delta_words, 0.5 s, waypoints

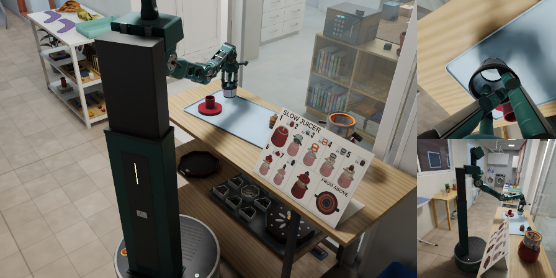R 112 965 1936, 0 100 1, -24 1 -97, 48, tips 0 35 135, 29 17 164, -24 14 163. Base. Camera 1060, 0 56 83, 100 0 0

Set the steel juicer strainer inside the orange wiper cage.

R left 11 up 127 away 5 ccw 6 open 26t500500500i518510500m484509501 B500500500
